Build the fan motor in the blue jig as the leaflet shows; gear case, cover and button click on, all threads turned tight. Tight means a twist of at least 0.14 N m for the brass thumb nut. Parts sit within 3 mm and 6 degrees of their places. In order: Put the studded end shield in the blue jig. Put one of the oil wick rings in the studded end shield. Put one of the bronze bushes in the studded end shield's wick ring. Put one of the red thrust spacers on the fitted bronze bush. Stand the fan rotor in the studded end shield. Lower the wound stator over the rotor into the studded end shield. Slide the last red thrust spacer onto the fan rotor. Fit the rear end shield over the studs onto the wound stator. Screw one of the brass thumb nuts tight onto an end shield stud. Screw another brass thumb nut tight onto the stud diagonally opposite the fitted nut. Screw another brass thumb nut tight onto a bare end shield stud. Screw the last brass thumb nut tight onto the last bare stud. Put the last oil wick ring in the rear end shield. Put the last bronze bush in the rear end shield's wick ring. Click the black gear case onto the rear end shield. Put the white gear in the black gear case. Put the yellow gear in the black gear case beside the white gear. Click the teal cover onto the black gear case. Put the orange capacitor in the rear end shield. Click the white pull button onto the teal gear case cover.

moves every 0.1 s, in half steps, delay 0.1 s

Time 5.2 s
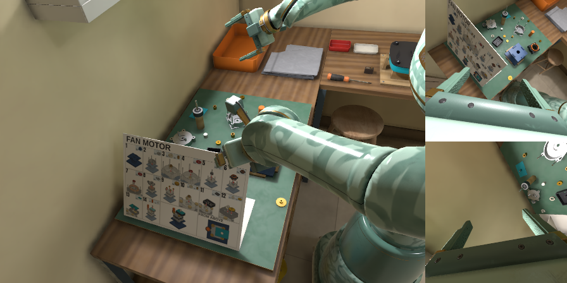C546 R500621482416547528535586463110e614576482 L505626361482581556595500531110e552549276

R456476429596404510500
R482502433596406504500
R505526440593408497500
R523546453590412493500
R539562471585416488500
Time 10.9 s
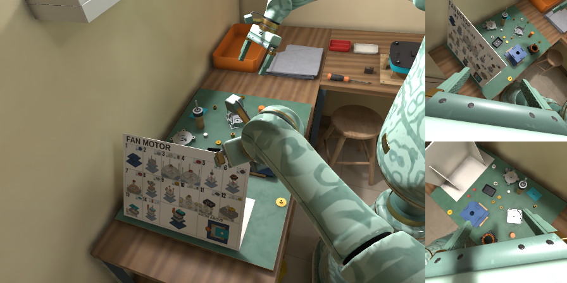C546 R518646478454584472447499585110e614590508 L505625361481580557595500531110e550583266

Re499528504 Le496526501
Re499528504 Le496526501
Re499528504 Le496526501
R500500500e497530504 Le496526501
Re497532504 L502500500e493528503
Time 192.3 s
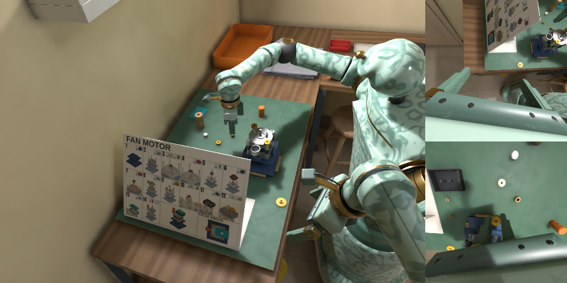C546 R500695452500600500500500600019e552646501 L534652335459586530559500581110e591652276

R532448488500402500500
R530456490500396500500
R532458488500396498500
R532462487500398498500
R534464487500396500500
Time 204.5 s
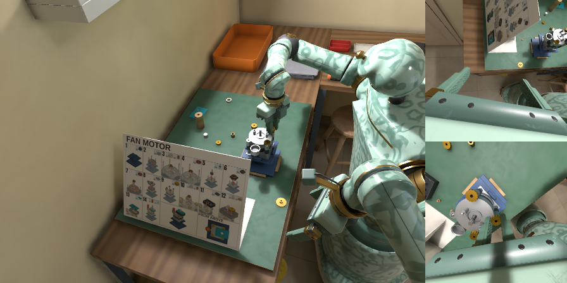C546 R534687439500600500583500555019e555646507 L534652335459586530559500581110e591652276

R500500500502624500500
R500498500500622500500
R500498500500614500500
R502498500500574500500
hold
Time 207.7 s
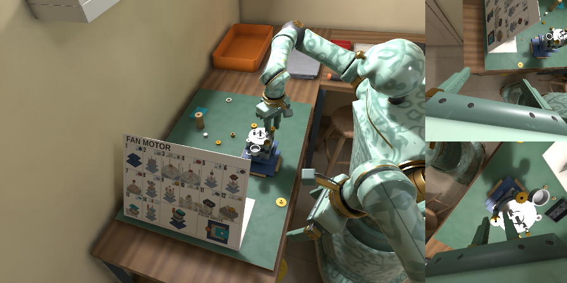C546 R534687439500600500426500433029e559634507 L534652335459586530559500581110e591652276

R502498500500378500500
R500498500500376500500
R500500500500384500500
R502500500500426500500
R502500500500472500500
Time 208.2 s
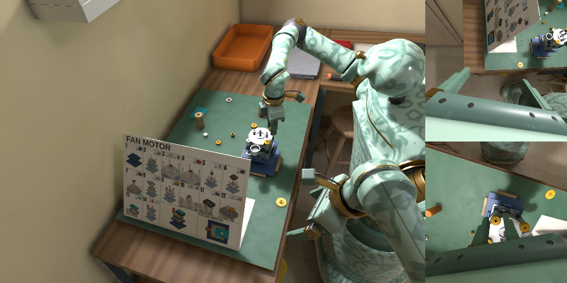C546 R534687439500600500524500403029e560631507 L534652335459586530559500581110e591652276

hold
hold
R500498500502520500471
R500498500502544500500
R502500500500578500500
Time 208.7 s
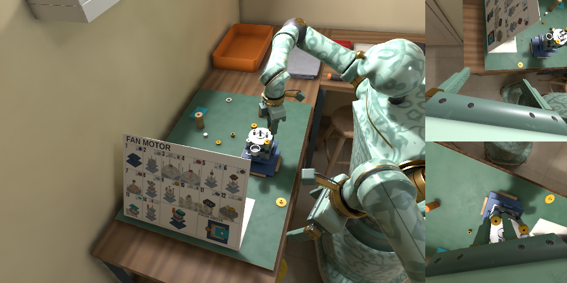C546 R534687439500600501517501402020e560631507 L534652335459586530559500581110e591652276

R502500500500606500500
R502500500500622500500
R502500500500624500500
R502500500500622500500
R500500500500624500500
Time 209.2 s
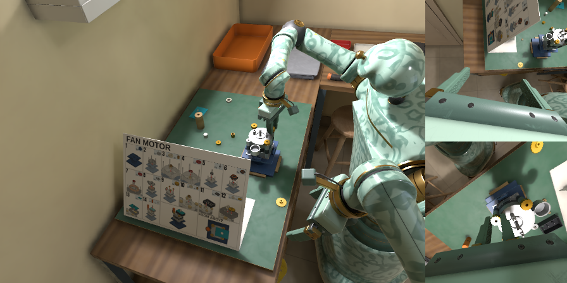C546 R534687439501600501421501438020e559633507 L534652335459586530559500581110e591652276

R500500498500624500500
R500500498500624502500
R500500500500624502500
R500500500500624500500
R500500500500624500500
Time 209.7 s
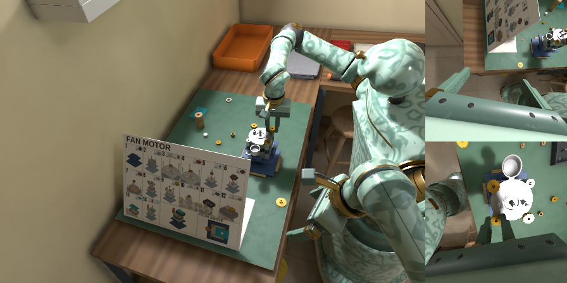C546 R534687439500600500405500533019e558636507 L534652335459586530559500581110e591652276

R500500500500624500500
R500500500500622500500e492520499
R500500500500624500500
R500500500500624500500
R500500500500626500500
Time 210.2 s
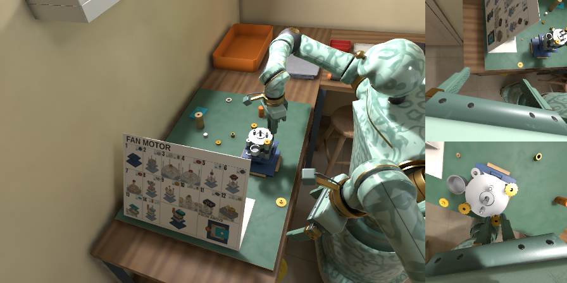C546 R534687439500600500487500599019e557640508 L534652335459586530559500581110e591652276

R500500500502624500500
R500500500502624500500
R500500500500624500500
R500500500500624500500
R500500500500624500500e490532497
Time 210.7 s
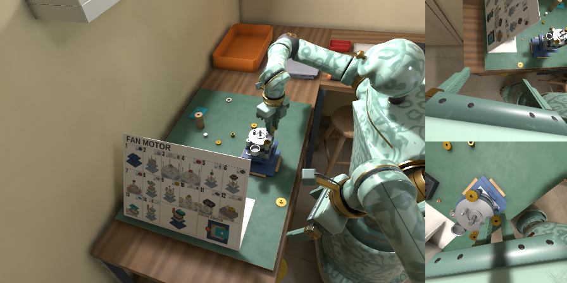C546 R534687439500600500589500546019e555646507 L534652335459586530559500581110e591652276

R500500500500624500500
R500500498500624500500
R500500498500614500500
R500500498500574500500
R500500498500530500500
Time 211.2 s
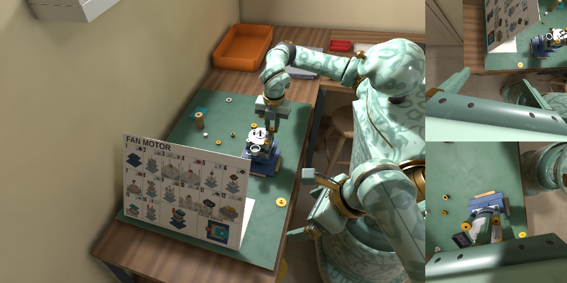C546 R534687439500600500590500455019e553652506 L534652335459586530559500581110e591652276

hold
hold
R500498498500480500510
R500498498500454500500
R502498500500420500500
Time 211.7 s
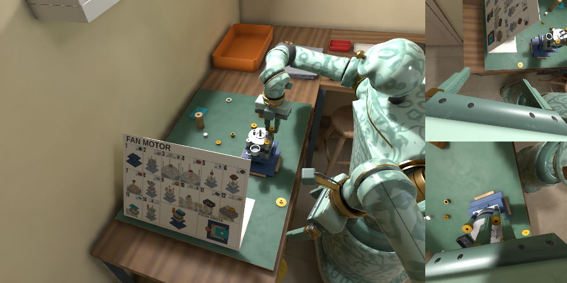C546 R533687439500600500593500463029e553652506 L534652335459586530559500581110e591652276

R502498500500392500500
R502498500500378500500
R500500500500376500500
R502500500500376500500
R502498500498378500500
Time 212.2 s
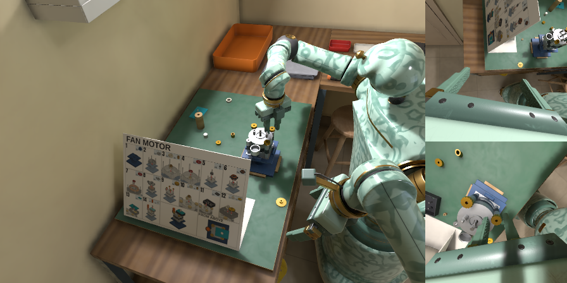C546 R534688439500600501585500552029e555646507 L534652335459586530559500581110e591652276

R502498500498378500500
R500500500500376500500
R500500500500376500500
R502498500500376500500
R502498500500376500500
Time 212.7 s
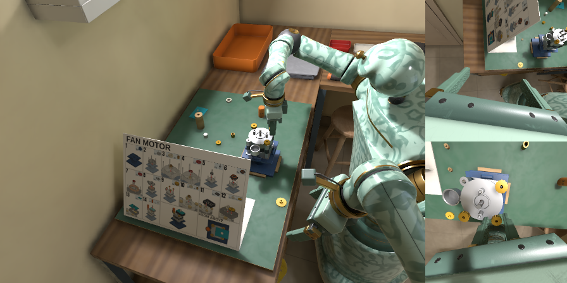C546 R534688439500600500481500598029e557640507 L534652335459586530559500581110e591652276

R502498500500376500500
R500498500500378500500
R500498500500378500500
R502500500498376500500
R502500500498376500500
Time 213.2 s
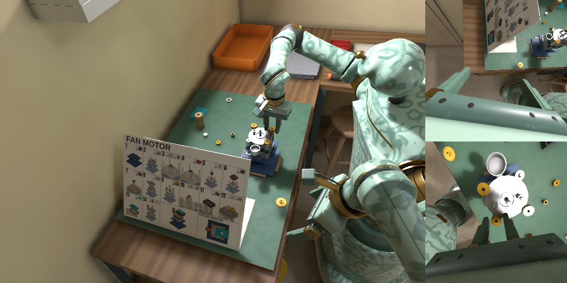C546 R534687439500600501407500537029e558636507 L534652335459586530559500581110e591652276

R502498500500376500500
R500498500500376500500
R500498500500376500500
R500500502500376500500
R502500500500376500500
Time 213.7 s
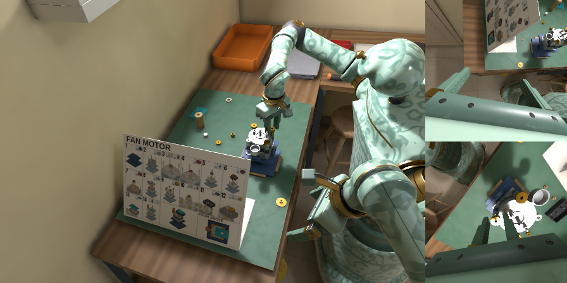C546 R534688439500600500433500426029e560633507 L534652335459586530559500581110e591652276

R502498500500376500500
R502498500502378500500
R500500500500386500500
R500500500500426500500
R500498500500470500500
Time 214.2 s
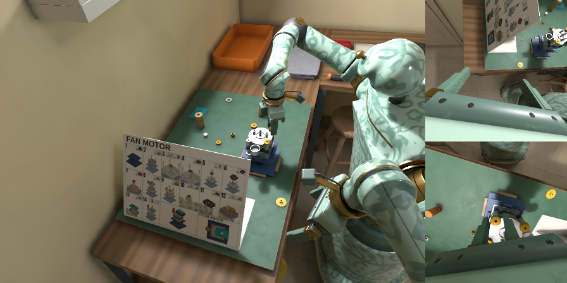C546 R534688439500600500524500403029e560631507 L534652335459586530559500581110e591652276

R502498500
hold
R502500500500504500471
R500500500500520500500
R500500500500542500500
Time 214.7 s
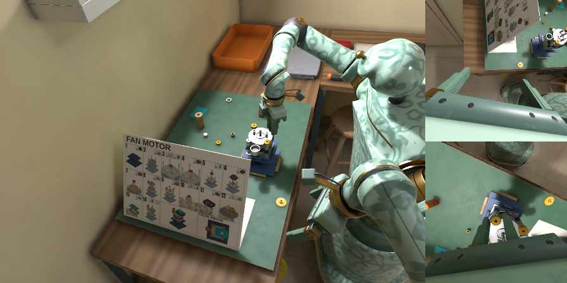C546 R534688439500600500524500403020e561630507 L534652335459586530559500581110e591652276

R500500500500578500500
R500500500500606500500
R500500500500620500500
R500500500500624500500
R502500500500624500500
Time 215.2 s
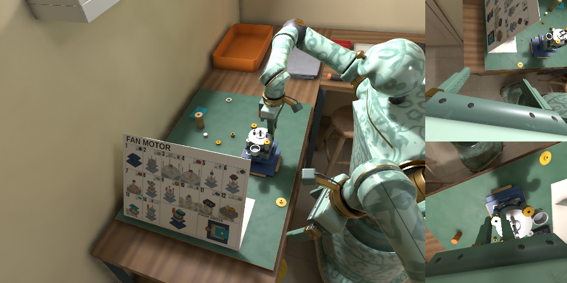C546 R534688439500600500446501416019e560632507 L534652335459586530559500581110e591652276

R502500500500624500500
R502500500500622500500e492518501
R502500500500624500500
R500500500500624500500
R500500500500624500500
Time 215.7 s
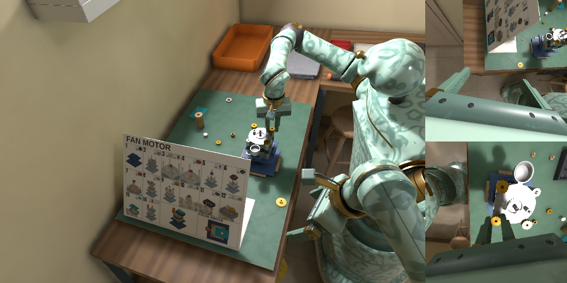C546 R534688439500600500402500522019e558636507 L534652335459586530559500581110e591652276

R500500500500624500500
R502500500500624500500
R502500500500624500500
R502500500500624500500
R502500500500622500500
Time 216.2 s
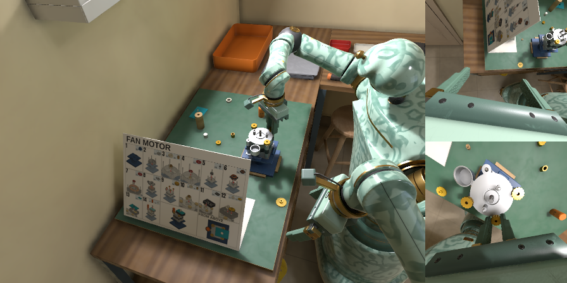C546 R534688439500600500466500594019e557639508 L534652335459586530559500581110e591652276

R502500500500624500500
R502500500500624500500
R500500500500624500500
R500500500500624500500
R500500500500622500500
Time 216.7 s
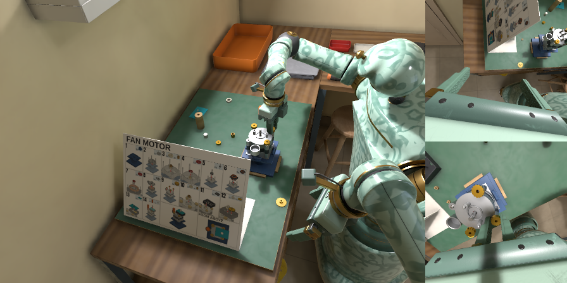C546 R534688439500600500569500572019e556644508 L534652335459586530559500581110e591652276

R502500500500622500500
R502500500500624500500e491528495
R502500500500622500500
R500500498500616500500
R500500498500574500500
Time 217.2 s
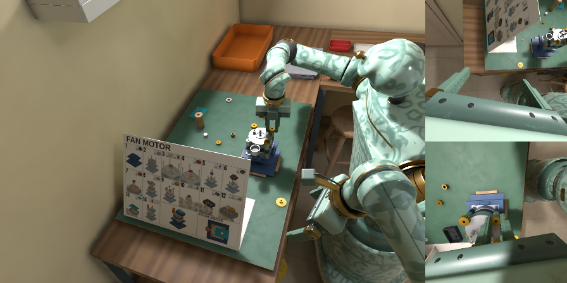C546 R534688439500600501596500471019e554650507 L534652335459586530559500581110e591652276

R500500498500530500500
hold
hold
R500500500500480500510
R500500500500454500500
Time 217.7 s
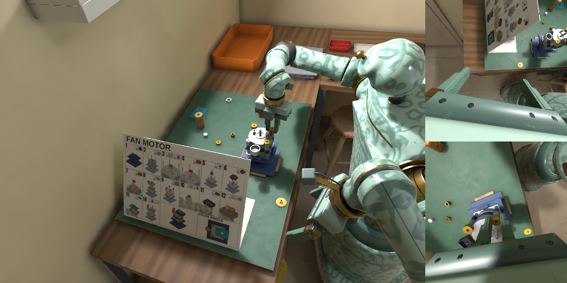C546 R534688439500600501589500454021e553652506 L534652335459586530559500581110e591652276

R500498500500420500500
R502498500500394500500
R502498500500380500500
R502500500500378500500
R500498500498378500500
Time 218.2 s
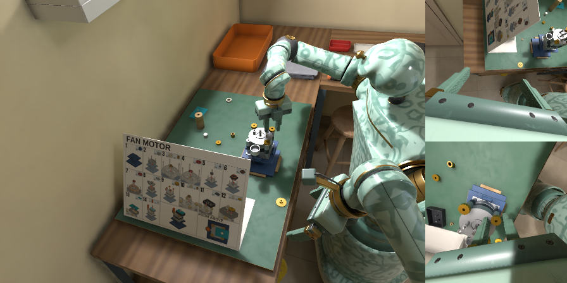C546 R534688439500600501595500532029e554647507 L534652335459586530559500581110e591652276

R502498500500376500500
R502498500500376500500
R502500500500376500500
R500500500500376500500
R500498500500376500500
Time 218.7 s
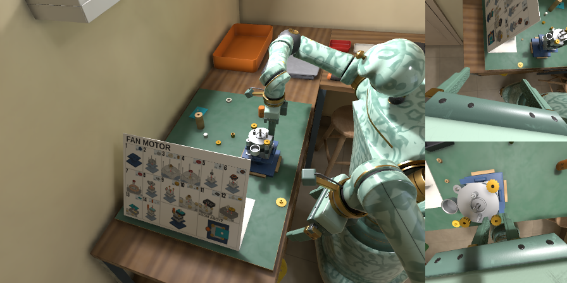C546 R534688439500600500502500600029e557640508 L534652335459586530559500581110e591652276

R502498500500378500500
R502498500500378500500
R502500500500378500500
R500498500500378500500
R500500500500376498500
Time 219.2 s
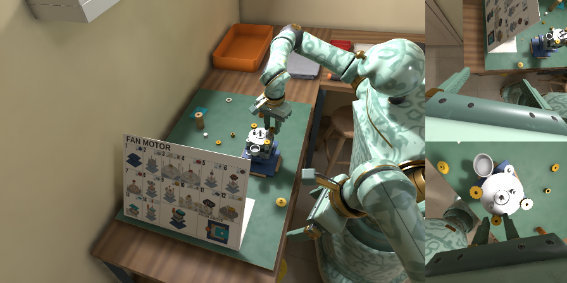C546 R534688439500600500418500557029e558637507 L534652335459586530559500581110e591652276

R500498500500376498500
R502500500500374500500
R502498500498376500500
R502498500500378500500
R500498500500378500500
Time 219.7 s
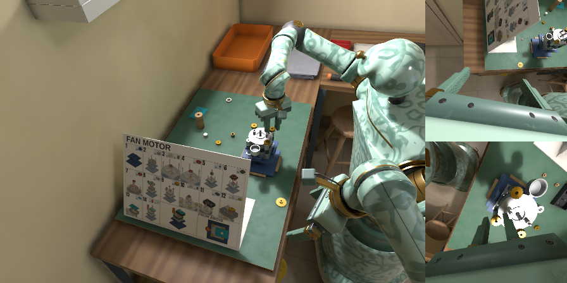C546 R534688439500600500412501452029e559633507 L534652335459586530559500581110e591652276

R502500500500376500500
R502500500500376498500
R500500500500376498500
R500498500500386500500
R500498500500426500500
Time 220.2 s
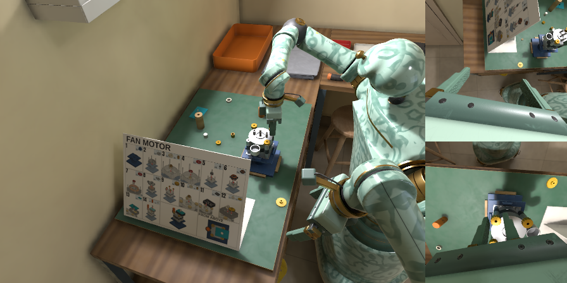C546 R534688439500600501514501401029e560631506 L534652335459586530559500581110e591652276

R502498500500470500500
hold
hold
R502500502500522500470
R502500502500546500500
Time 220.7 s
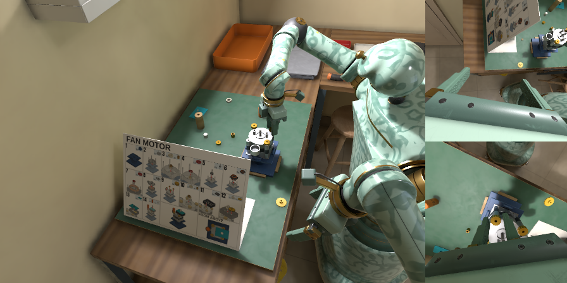C546 R534688439500600501525501403027e560630506 L534652335459586530559500581110e591652276

R502500500500578500500
R500500500500606500500
R500500500500620500500
R500500500500624502500
R500500500502624500500
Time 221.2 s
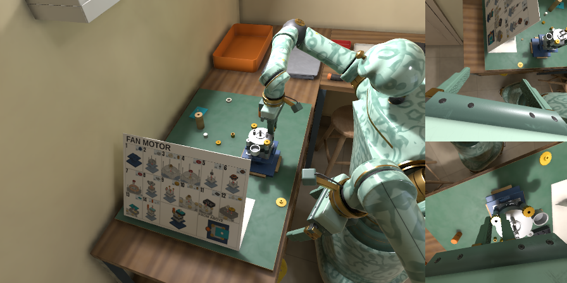C546 R534688439501600500446501416019e560632507 L534652335459586530559500581110e591652276

R502500500500626500500e492518501
R502500500500624500500
R502500500500624500500
R502500500500622500500
R500500500500624500500
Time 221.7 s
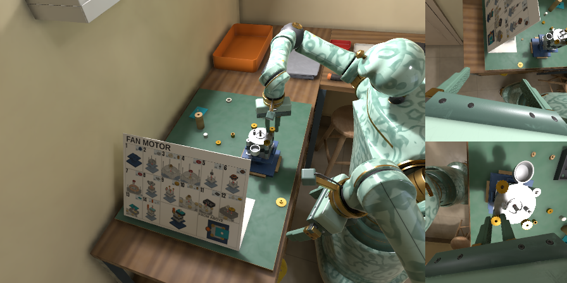C546 R534688439501600500401501511019e558635507 L534652335459586530559500581110e591652276

R500500500500624500500
R500500500500624500500
R502500500502626500500
R502500500502626500500
R502500500500622500500
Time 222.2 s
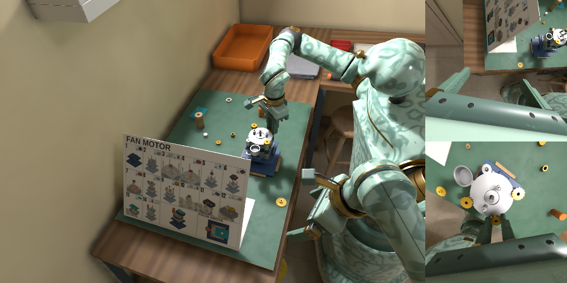C546 R534688439500600500466500594019e557639508 L534652335459586530559500581110e591652276

R502500500500624500500
R500500500500624500500
R500500500500624500500
R500500500500624500500
R500500500500624500500
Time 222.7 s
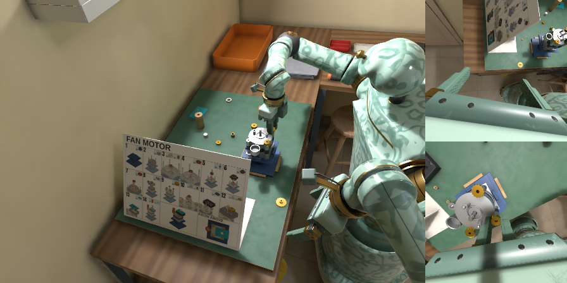C546 R534688439500600500569500572019e556644508 L534652335459586530559500581110e591652276

R500500500500624500500
R502500500500622500500e491528495
R502500500500622500500
R500500500500616500500
R500500500500574500500
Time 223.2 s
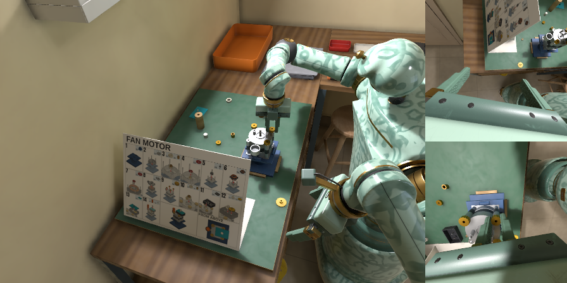C546 R534688439500600500596500471019e554650507 L534652335459586530559500581110e591652276

R500500500500530500500
hold
hold
R500500500500480500510
R500500500500454500500
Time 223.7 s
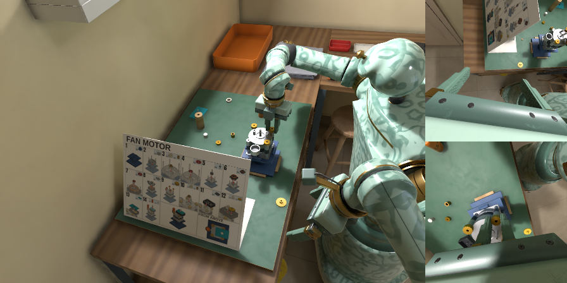C546 R534688439500600500589500454027e553652507 L534652335459586530559500581110e591652276

R502498500500420500500
R502498500500394500500
R502498500500380500500
R502500498500378500500
R500498498500376500500
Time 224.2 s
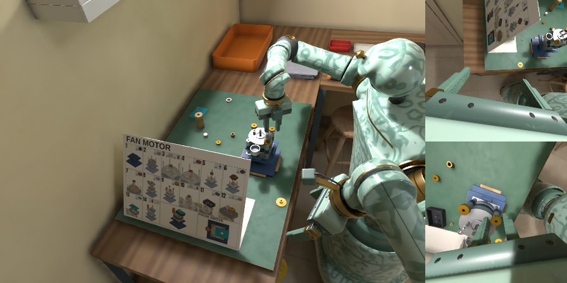C546 R534688439500600500595500532029e555647507 L534652335459586530559500581110e591652276

R500498500500376500500
R502498500500378500500
R502500500500378500500
R502500500500378500500
R500498500500378500500
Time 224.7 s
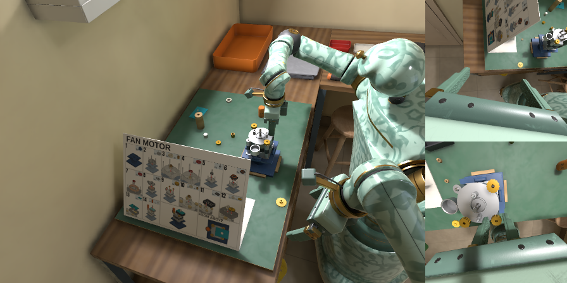C546 R534688439500600501514499599029e556641507 L534652335459586530559500581110e591652276

R502498500500376500500
R500498500500376500500
R502500502500376498500
R500498500498376498500
R502500500498378500500
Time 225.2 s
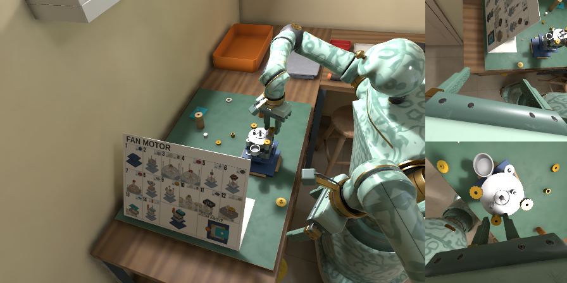C546 R534688439501600500412500547029e558636507 L534652335459586530559500581110e591652276

R502498500500378500500
R502498500500376500500
R500498500500376500500
R500500500500376500500
R502500500500376500500
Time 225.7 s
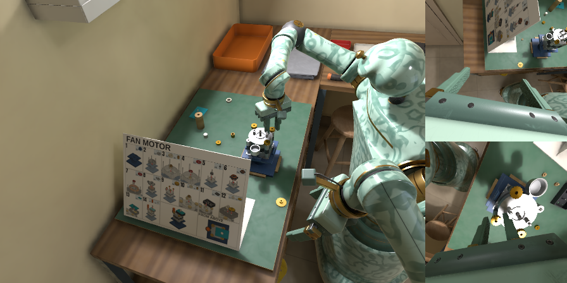C546 R534688439500600501413501451029e559633507 L534652335459586530559500581110e591652276

R502498500500376500500
R500498500500376500500
R500500500500376500500
R502500500500384498500
R502498500500426498500
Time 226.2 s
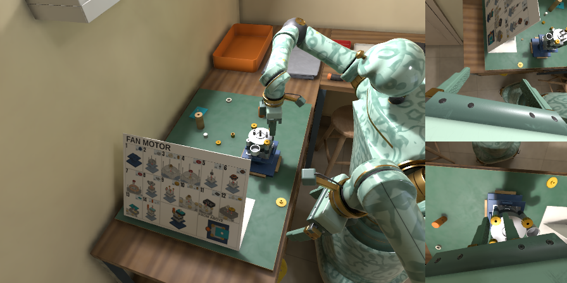C546 R534688439500600501514501401029e560631506 L534652335459586530559500581110e591652276

R500498500
hold
hold
R502500500500516502471
R502500500500536502500
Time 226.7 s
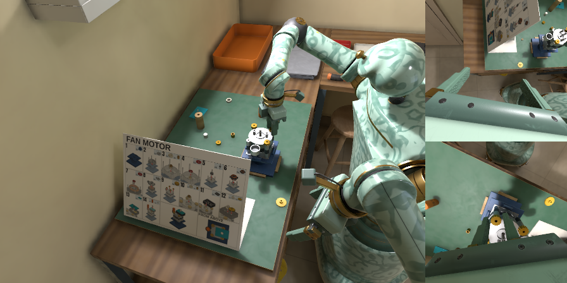C546 R534688439500600501525501403029e560630506 L534652335459586530559500581110e591652276

R500500500500570500500
R500500500500602500500
R500500500500618500500
R502500500500620500500
R502500500500622500500
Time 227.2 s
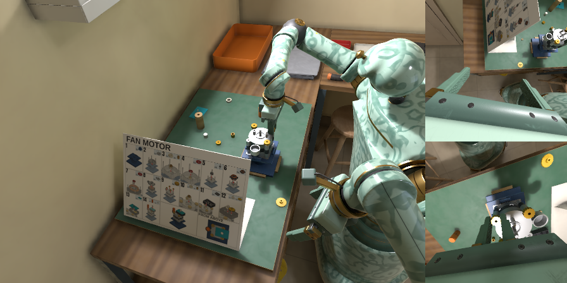C546 R534688439500600501450501414019e560632507 L534652335459586530559500581110e591652276

R502500500500622500500
R500500500500622500500
R500500500500622500500e492520503
R500500500500622500500
R500500500500622500500
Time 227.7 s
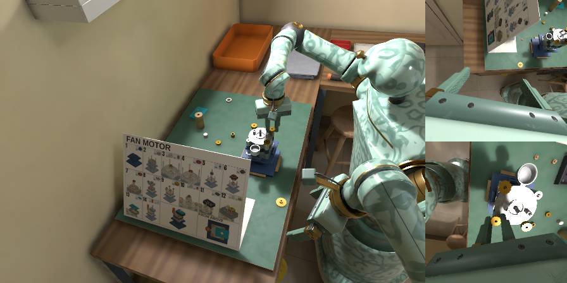C546 R534688439501600500400501505019e559635507 L535652335459586530559500581110e591652276

R502500500500620500500
R500500500502622500500
R500500500502622500500
R500500500500622502500
R500500500500620502500
